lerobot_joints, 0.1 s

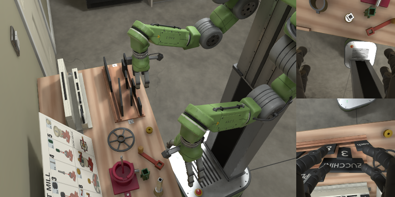R joints 2 -48 81 81 116 152 39, 368 -211 1033, 0 0 -100, 26 97 0, 58, tips 18 -37 147, 18 37 147, -18 37 146, -18 -37 146. L joints 3 -45 96 66 72 -161 158, 402 215 1086, 0 0 -100, 0 -100 0, 126, tips 18 74 147, 18 -74 147, -18 -74 147, -18 74 147. Torso joints 838. Base. Camera 711 542 2009, -27 -53 -80, -90 43 2
{"right_j1.pos": 2.4, "right_j2.pos": -48.3, "right_j3.pos": 81.4, "right_j4.pos": 81.3, "right_j5.pos": 116.5, "right_j6.pos": 152.1, "right_j7.pos": 38.9, "right_grip.pos": 46, "right_thumb_x.pos": 18.4, "right_thumb_y.pos": -37.0, "right_thumb_z.pos": 146.6, "right_index_x.pos": 18.4, "right_index_y.pos": 36.6, "right_index_z.pos": 146.5, "right_middle_x.pos": -18.4, "right_middle_y.pos": 36.6, "right_middle_z.pos": 146.5, "right_ring_x.pos": -18.4, "right_ring_y.pos": -36.6, "right_ring_z.pos": 146.5, "left_j1.pos": 3.5, "left_j2.pos": -44.7, "left_j3.pos": 96.2, "left_j4.pos": 65.9, "left_j5.pos": 71.7, "left_j6.pos": -161.3, "left_j7.pos": 158.2, "left_grip.pos": 100, "left_thumb_x.pos": 18.4, "left_thumb_y.pos": 74.0, "left_thumb_z.pos": 146.6, "left_index_x.pos": 18.4, "left_index_y.pos": -74.1, "left_index_z.pos": 146.5, "left_middle_x.pos": -18.4, "left_middle_y.pos": -74.1, "left_middle_z.pos": 146.5, "left_ring_x.pos": -18.4, "left_ring_y.pos": 74.1, "left_ring_z.pos": 146.5, "t1.pos": 838.2, "forward.pos": 0.0, "left.pos": 0.0, "turn_left.pos": 0.0}

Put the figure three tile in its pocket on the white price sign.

{"right_j1.pos": 2.4, "right_j2.pos": -47.9, "right_j3.pos": 81.3, "right_j4.pos": 80.9, "right_j5.pos": 116.5, "right_j6.pos": 152.1, "right_j7.pos": 39.0, "right_grip.pos": 46, "right_thumb_x.pos": 18.4, "right_thumb_y.pos": -36.9, "right_thumb_z.pos": 146.6, "right_index_x.pos": 18.4, "right_index_y.pos": 36.6, "right_index_z.pos": 146.8, "right_middle_x.pos": -18.4, "right_middle_y.pos": 36.6, "right_middle_z.pos": 146.8, "right_ring_x.pos": -18.4, "right_ring_y.pos": -36.6, "right_ring_z.pos": 146.8, "left_j1.pos": 3.5, "left_j2.pos": -44.2, "left_j3.pos": 96.1, "left_j4.pos": 65.5, "left_j5.pos": 71.7, "left_j6.pos": -161.2, "left_j7.pos": 158.2, "left_grip.pos": 100, "left_thumb_x.pos": 18.4, "left_thumb_y.pos": 74.0, "left_thumb_z.pos": 146.6, "left_index_x.pos": 18.4, "left_index_y.pos": -74.1, "left_index_z.pos": 146.5, "left_middle_x.pos": -18.4, "left_middle_y.pos": -74.1, "left_middle_z.pos": 146.5, "left_ring_x.pos": -18.4, "left_ring_y.pos": 74.1, "left_ring_z.pos": 146.5, "t1.pos": 838.2, "forward.pos": -0.1, "left.pos": -0.1, "turn_left.pos": 0.0}
